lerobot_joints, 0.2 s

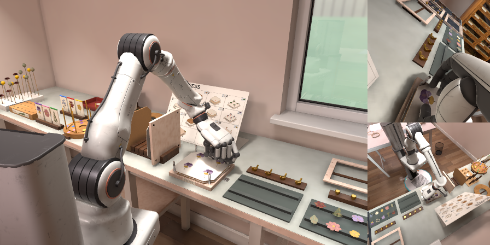R joints 9 35 97 -64 76 104, 592 -223 33, -1 -2 -100, -34 -94 2, 25, tips 24 34 155, 24 99 156, 9 61 105, -14 57 94, -31 56 84. Torso joints 477. Base. Camera -453 -385 664, 88 27 -39, 28 -96 -2
{"j1.pos": 8.6, "j2.pos": 34.8, "j3.pos": 97.0, "j4.pos": -63.6, "j5.pos": 76.2, "j6.pos": 104.4, "grip.pos": 18, "thumb_x.pos": 23.7, "thumb_y.pos": 33.8, "thumb_z.pos": 154.6, "index_x.pos": 23.5, "index_y.pos": 99.1, "index_z.pos": 156.2, "middle_x.pos": 9.1, "middle_y.pos": 61.5, "middle_z.pos": 105.1, "ring_x.pos": -14.3, "ring_y.pos": 57.3, "ring_z.pos": 93.7, "little_x.pos": -30.7, "little_y.pos": 55.6, "little_z.pos": 84.3, "t1.pos": 477.4, "forward.pos": 0.0, "left.pos": 0.0, "turn_left.pos": 0.0}

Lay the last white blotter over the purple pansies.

{"j1.pos": 8.6, "j2.pos": 33.8, "j3.pos": 97.0, "j4.pos": -63.6, "j5.pos": 77.2, "j6.pos": 103.3, "grip.pos": 18, "thumb_x.pos": 23.8, "thumb_y.pos": 33.5, "thumb_z.pos": 154.6, "index_x.pos": 23.4, "index_y.pos": 99.1, "index_z.pos": 156.2, "middle_x.pos": 9.2, "middle_y.pos": 61.5, "middle_z.pos": 104.8, "ring_x.pos": -14.4, "ring_y.pos": 57.5, "ring_z.pos": 93.2, "little_x.pos": -29.9, "little_y.pos": 55.7, "little_z.pos": 83.8, "t1.pos": 477.4, "forward.pos": 0.0, "left.pos": 0.2, "turn_left.pos": 0.0}
